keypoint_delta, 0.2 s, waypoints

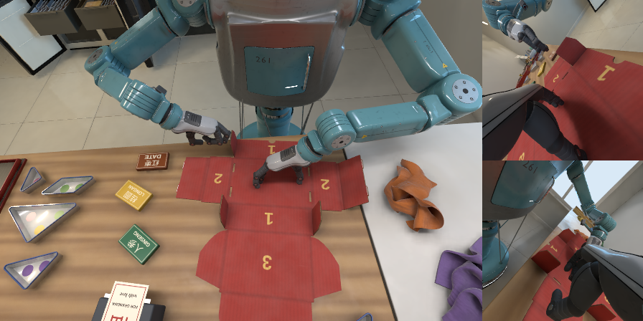R -122 555 407, 9 100 0, 99 -9 -7, 26, tips 16 18 107, 16 75 108, 6 44 75. L 62 617 317, -3 98 -19, 100 3 -1, 96, tips 15 9 123, 21 -98 126, 4 -106 126. Base. Camera 633, -6 84 53, 100 7 0

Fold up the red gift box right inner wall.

R457519470495500501504500501t500500500i500500500m500500500 L498516500506495503515504502t505499500i502505501m500499500 B500500500
